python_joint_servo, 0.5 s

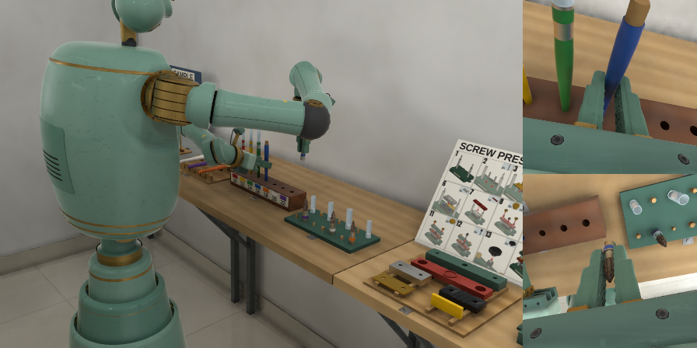R joints 85 38 -71 96 126 -127 -79, 509 -191 201, 0 0 -100, 1 -100 0, 10. L joints 68 9 -103 102 30 -118 -38, 506 -21 107, 93 1 -37, 1 -100 0, 12. Torso joints 324. Base. Camera -523 -1304 647, 58 74 -33, 79 -62 1
right.servo_j([1.480, 0.655, -1.242, 1.679, 2.202, -2.222, -1.381])
right.gripper.move(0.010)
left.servo_j([1.189, 0.149, -1.796, 1.787, 0.531, -2.064, -0.664])
left.gripper.move(0.012)
torso.move(0.324)
base.move(0.000, 0.000, 0.000)

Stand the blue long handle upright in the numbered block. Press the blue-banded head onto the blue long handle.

right.gripper.move(0.000)
left.servo_j([1.178, 0.141, -1.819, 1.753, 0.504, -2.035, -0.654])
left.gripper.move(0.000)
